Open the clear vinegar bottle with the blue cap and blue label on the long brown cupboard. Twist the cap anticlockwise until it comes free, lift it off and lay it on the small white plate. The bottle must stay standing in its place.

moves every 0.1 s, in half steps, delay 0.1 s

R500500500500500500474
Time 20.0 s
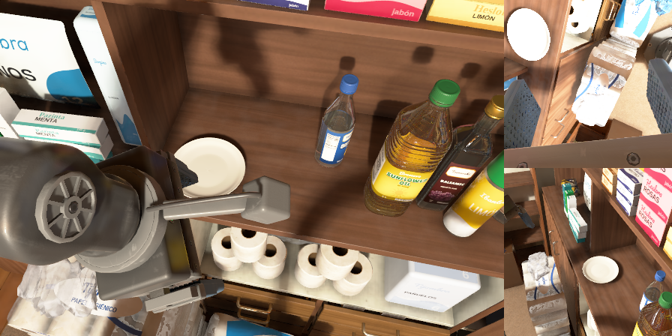C554 R487584290528590533527526407094

R503504505
R509512515500502496500
R519524533499504491500
R528534551499506487500
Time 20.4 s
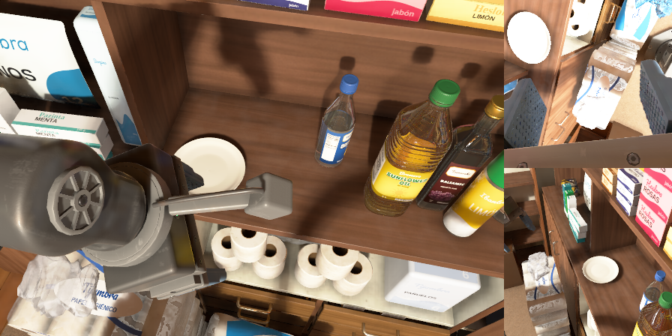C554 R489586294531589532526525407074

R536544567500508481500
R540550579500510477500
R541550585500510472500
R542548589500510469500
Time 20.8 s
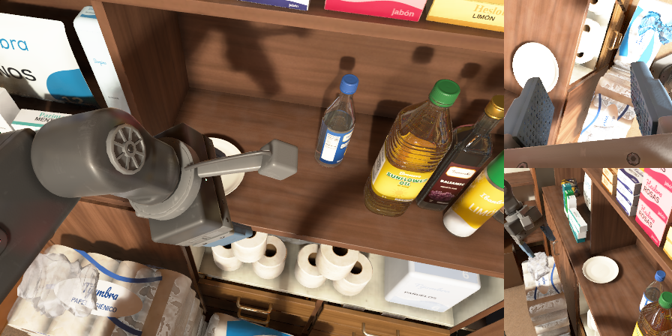C554 R497596309547584529524520405068

R543546591501506467500
R543544591501504467500
R541540592503502466500
R540538595503498466500
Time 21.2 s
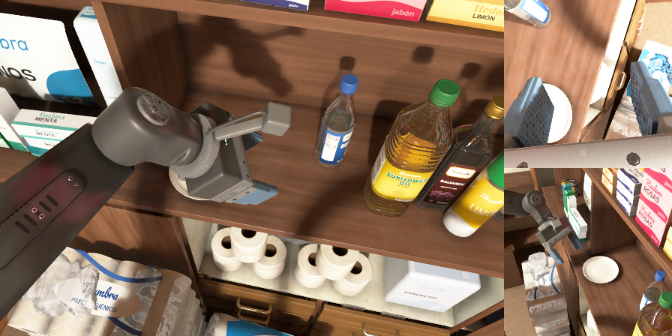C554 R505605326564572527524515404068

R543536595502494468500
R546534596500492469500
R547532595500490469500
R549530594500488472500
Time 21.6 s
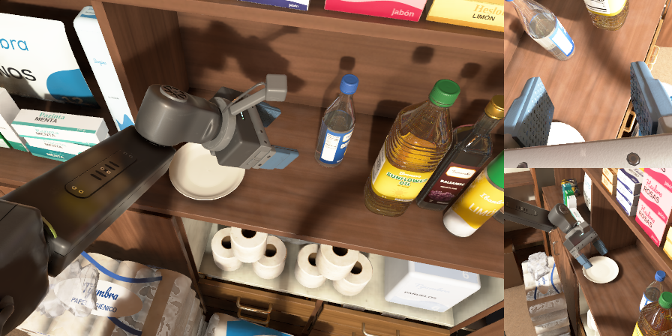C554 R515613348578554531531508405068

R552526595500486477500
R558522593499486479500
R564516588499486482500
R567512581499488487500
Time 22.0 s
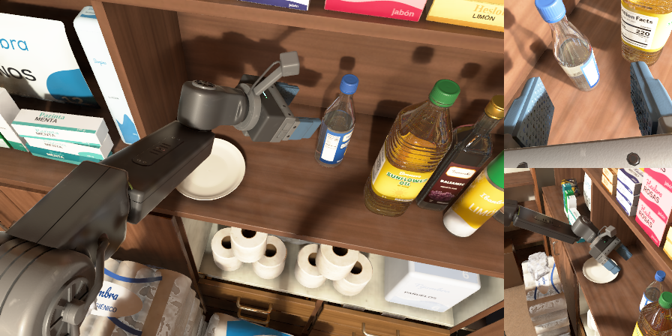C554 R527618367582543538541501409068

R567506569
R562502554502498496500
R549496536501498497500
R536494521
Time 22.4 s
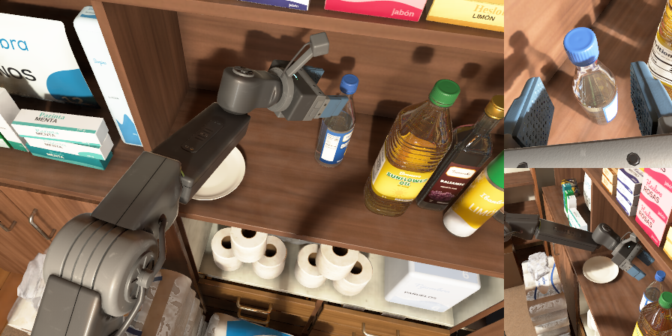C554 R539620379582540540544500410068

R522494510
hold
hold
hold
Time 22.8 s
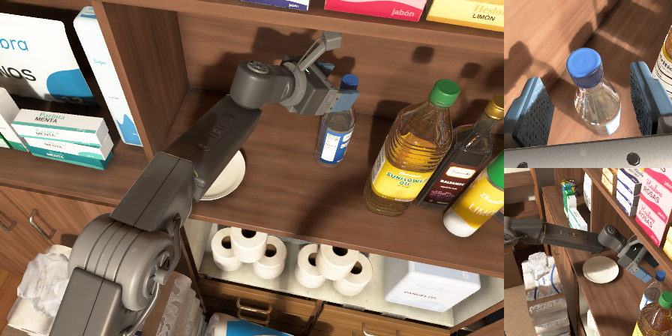C554 R542619380582540540544500410068

hold
R511500507502500499482
R522500513
R528502516
R530500515
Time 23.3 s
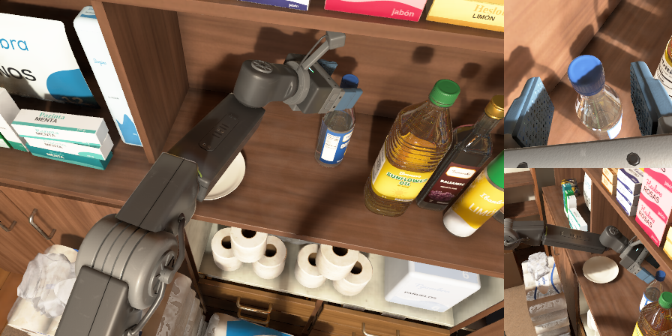C554 R544619382582539541544500410062

R525500511
R517500509
R508500505
hold
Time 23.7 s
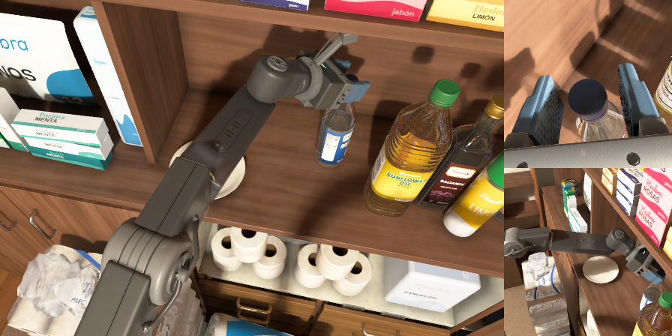C554 R549619384582539541544500410050

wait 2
R500500500500500500460
R500500500500500500460
R500500500500500500460
hold
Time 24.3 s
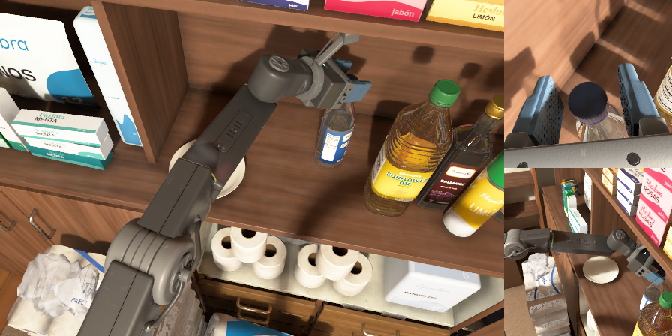C554 R549619384583539541544500410045

R500500500500500500460
hold
R500500500
hold
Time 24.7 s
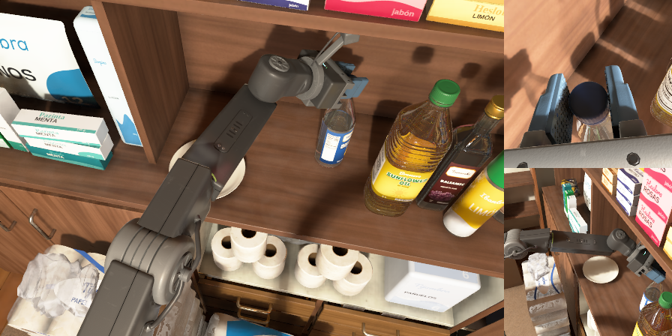C554 R549619384583539541544500410031

R500506500
R500516500498500501500
R501526502497500502500
R501536502495500503500
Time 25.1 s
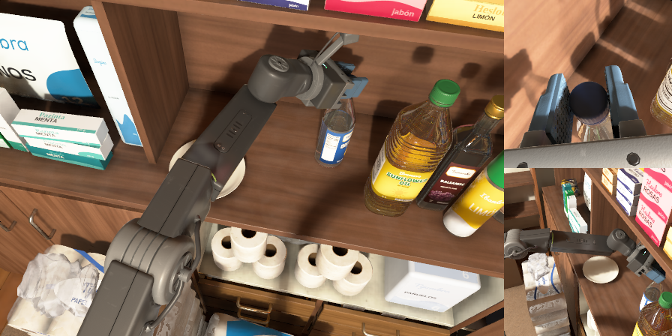C554 R549619384583539541544500410031

R500544500494502506500
R502548499
R502550499
R502552499
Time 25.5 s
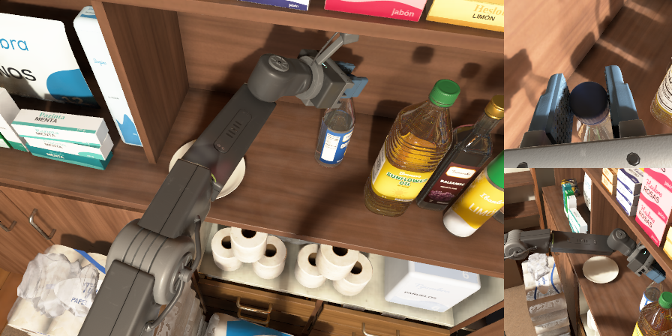C554 R549619384583539540544500410031

hold
hold
R503552501494494506500
R503554501494488506500
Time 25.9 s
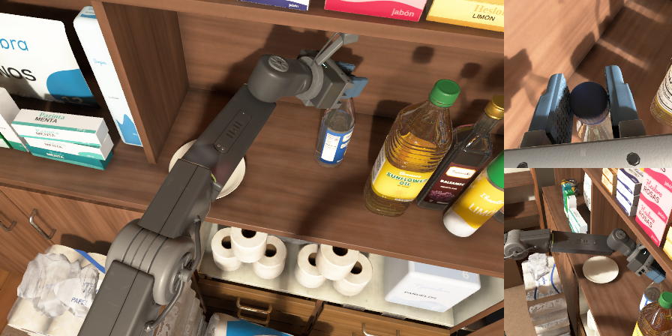C554 R549619385583539541544500410031

R501554502494482506500
R501554502492476507500
R501554502492472507500
R499552503494470506500
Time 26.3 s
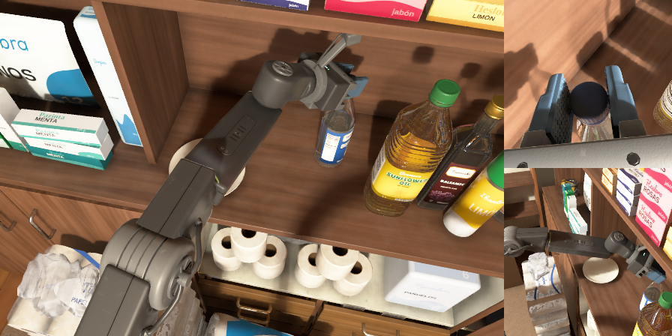C554 R549619385577539551555500417031

R499552503494468506500
R499552503492466507500
R499552503492464507500
R498552504493464504500
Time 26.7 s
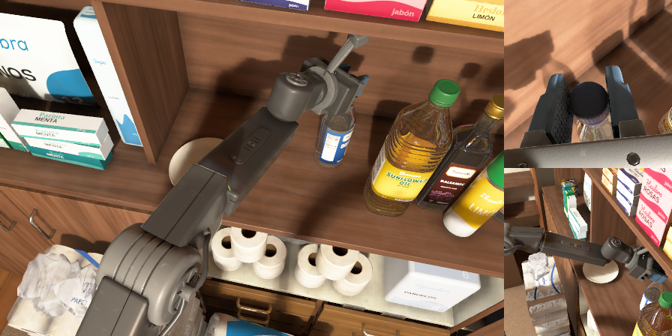C554 R548619385564539566572500431031

R497554502493466504500
R497554502494466506500
R497552502494466506500
R497552502493466504500
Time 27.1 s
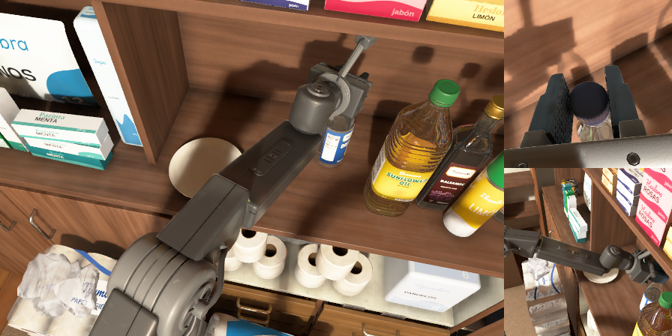C554 R548619386546539580587500450031

R497552502493466504500
R497552502493464504500
R495552503491464505500
R497550502491468505500
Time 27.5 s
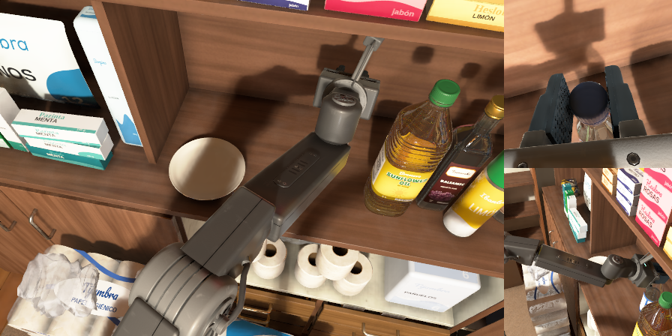C554 R547619386525539589596500472031

R496540500495474503500
R497528499497482502500
R498514501498488501500
R498502501
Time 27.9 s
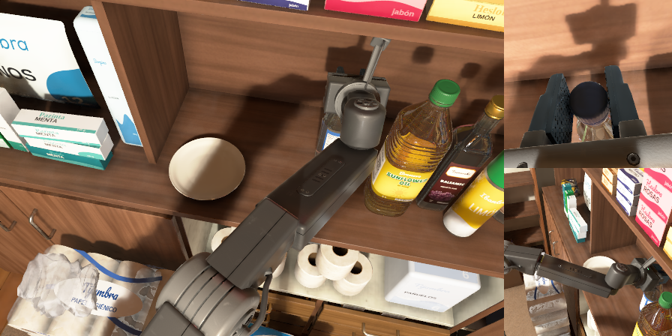C554 R547619386511539592599500488031

R498500501500498500500
hold
hold
hold
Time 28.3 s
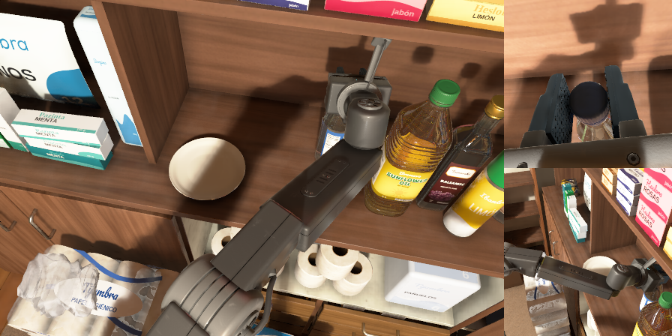C554 R547619386510539592599500489031

R500500500500500500511
hold
hold
hold
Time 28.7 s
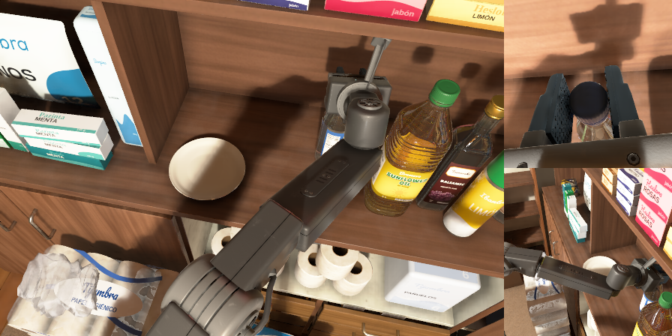C554 R547619386510539592599500489034

hold
hold
R501498502500508500500
R503498501500524500500
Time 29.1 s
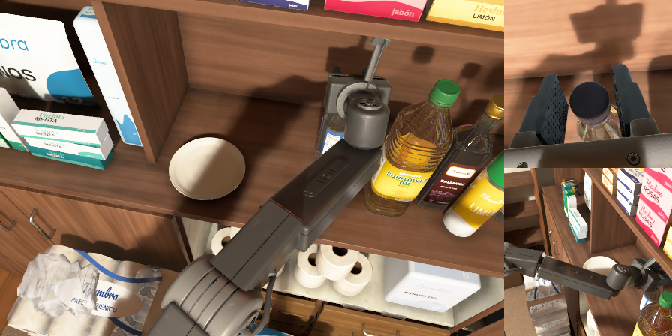C554 R547619386510539592599500489042

R503500501500534500500
R503500498500538500500
R505500497500540500500
R504500500500540500500
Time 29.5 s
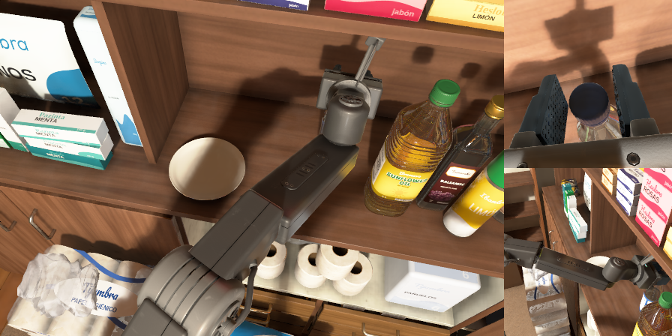C554 R547619386532538587594500466042

R503502498498540501500
R503502498500540500500
R503498498500540500500
R503498498499540498500
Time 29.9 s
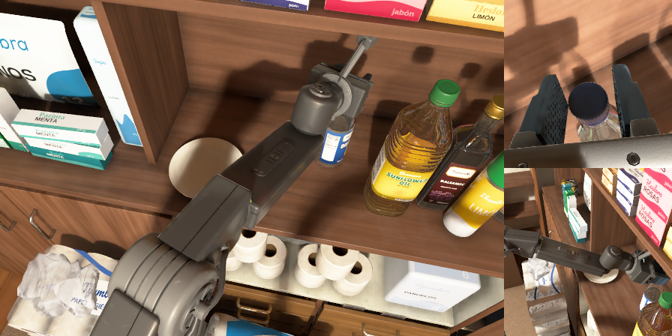C554 R548619386555539574580500440042

R502500496499540498500
R502500496500540500500
R502500496500540500500
R502500496500540500500
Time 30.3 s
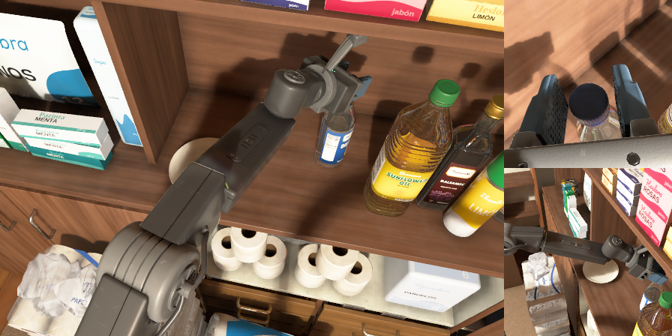C554 R549619385572539557562500422042

R501502497500532500500
hold
R500500500
hold
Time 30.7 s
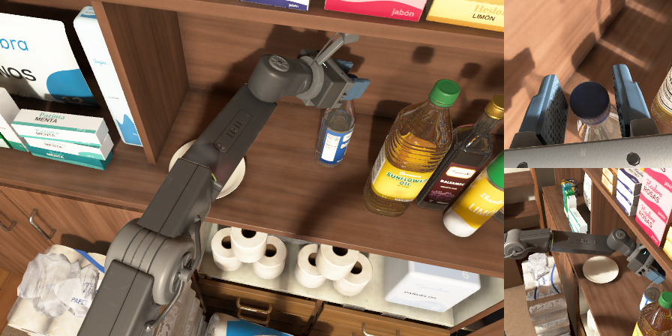C554 R549619385582539541544500410042

hold
R500500500500500500460
R500500500500500500460
R500500500500500500460
hold
R500500500500500500464
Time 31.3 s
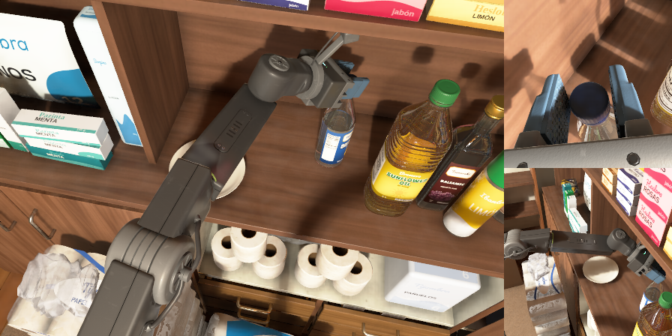C554 R549619385583539541544500410031

hold
R501508502500496500500
R501522502498490501500
R499528503497480502500
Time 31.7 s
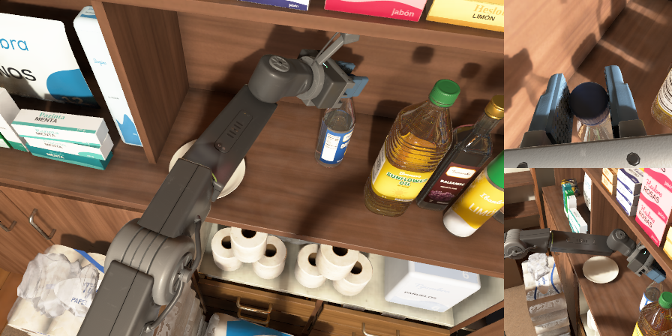C554 R549619385581539543547500412031

R499528503497472502500
R499530503497466502500
R498530504497464502500
R498530504497464502500
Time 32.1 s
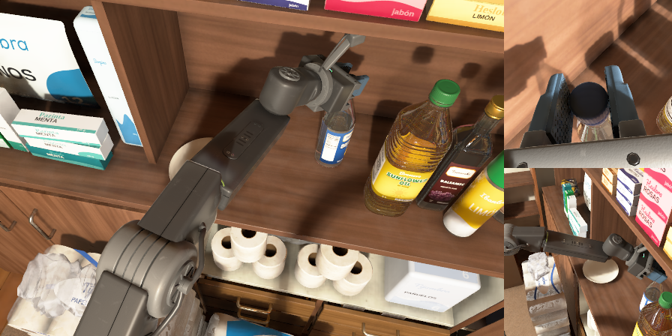C554 R549619385570538560565500424031

R498530504495464503500
R498528504495464503500
R498530504497464502500
R498530504497464502500
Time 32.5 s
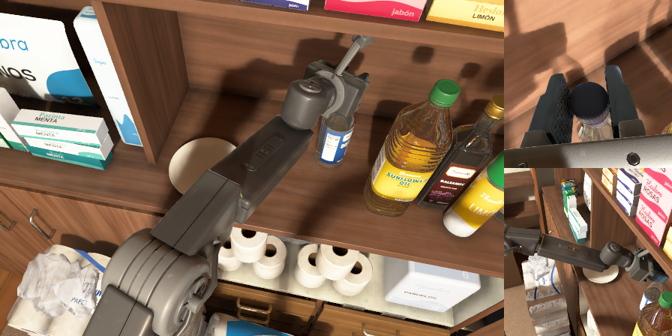C554 R548619386552539576582500443031

R497530502497464502500
R495528503497464502500
R495528503497464502500
R495528503497464502500
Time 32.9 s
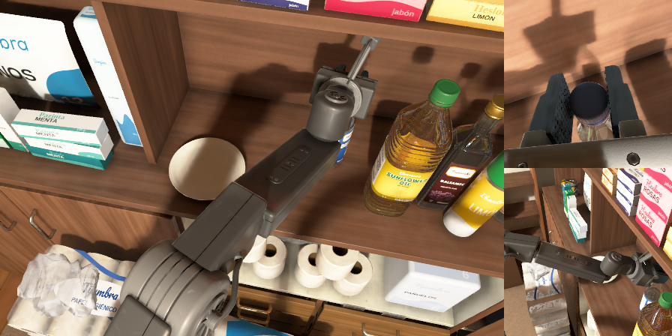C554 R547619386532539586594500465031

R495530503497464502500
R497522502497468502500
R497508502498474501500
R497502502500484500500
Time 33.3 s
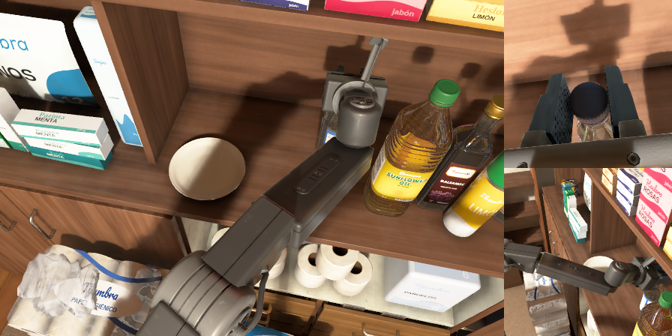C554 R547619386512539591599500486031

R498500501500492500500
hold
hold
hold
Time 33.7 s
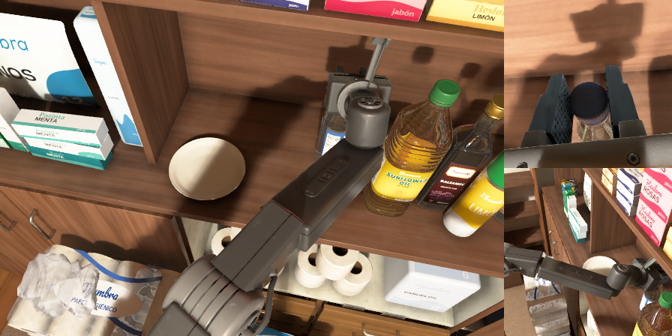C554 R547619386509539592599500490031

R500500500500500500512
hold
hold
hold
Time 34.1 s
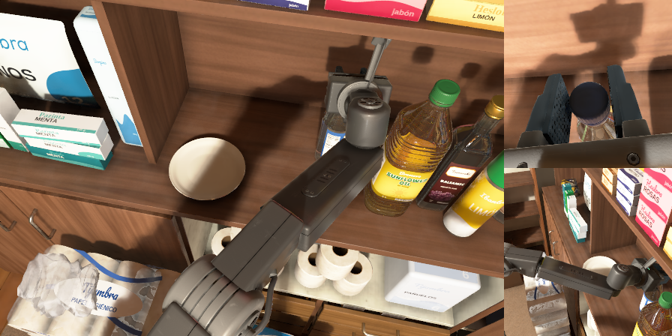C554 R546619386509539592599500490043

hold
hold
R501500502500508500500
R503500501500524500500
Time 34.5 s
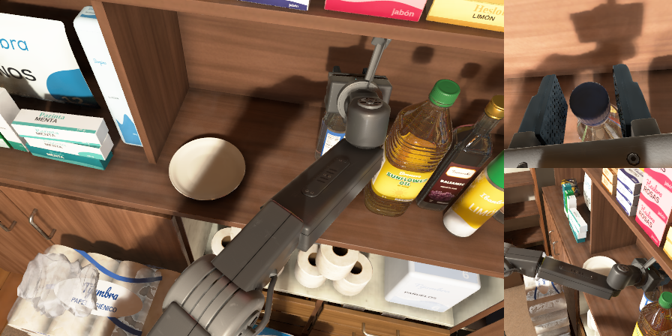C554 R547619386511539591599500488043

R503498501502536499500
R503500498500540500500
R503502498500540500500
R504500500500540500500
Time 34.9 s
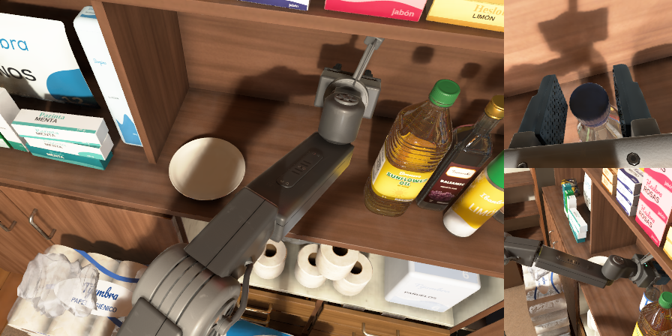C554 R547619386532539586594500465043

R502502499498540501500
R503500498500540500500
R503500498500540500500
R505500497500540500500
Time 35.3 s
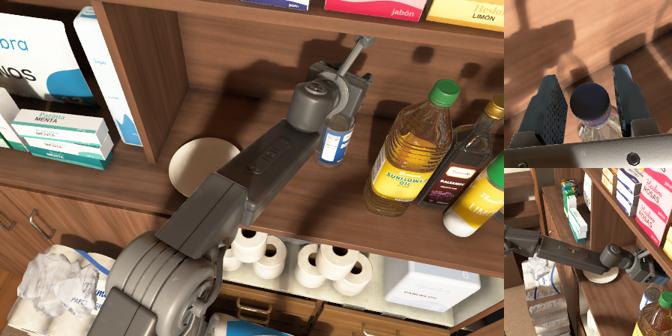C554 R548618386558539572578500437043

R502500496500540500500
R502498496499540498500
R502500496499540498500
R502500496500540500500
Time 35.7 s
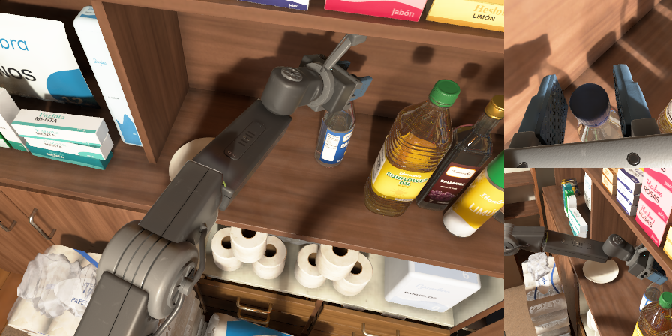C554 R549618385576539552556500417043

R502500496500530500500
R501502497500516500500
hold
hold
